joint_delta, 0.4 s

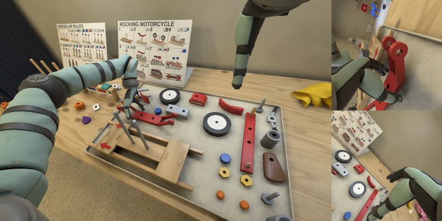R joints 164 45 -104 103 -97 86 -119, 473 26 322, 0 0 -100, 100 0 0, 81, tips 13 -10 103, 18 89 104, 3 90 105. L joints 92 71 -88 66 -102 135 -45, 523 357 24, 0 -38 -93, 100 -1 0, 58, tips 12 -5 105, 18 -75 106, 3 -75 105. Torso joints 115. Base. Head 25 31. Camera 237 40 453, 58 36 -73, 40 -91 -13

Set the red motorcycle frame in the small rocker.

L493497503496503494504501t500500500i500500500m500500500 B500500500
